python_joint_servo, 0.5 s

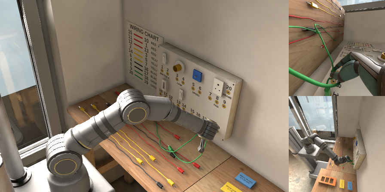R joints 22 51 1 76 -111 -56 6, 636 -74 131, 71 3 -71, -4 100 0, 1, tips 13 30 104, 13 50 105, 6 38 53. Torso joints 574. Base. Camera -183 -690 993, 52 64 -57, 77 -63 0
arm.servo_j([0.390, 0.892, 0.009, 1.326, -1.933, -0.980, 0.111])
arm.gripper.move(0.001)
arm.move_thumb(0.013, 0.030, 0.104)
arm.move_index(0.013, 0.050, 0.105)
arm.move_middle(0.006, 0.038, 0.053)
torso.move(0.574)
base.move(0.000, 0.000, 0.000)

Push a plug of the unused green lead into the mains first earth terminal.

arm.servo_j([0.386, 0.911, 0.007, 1.300, -1.935, -0.981, 0.119])
arm.gripper.move(0.000)
arm.move_thumb(0.014, 0.040, 0.101)
arm.move_index(0.014, 0.040, 0.102)
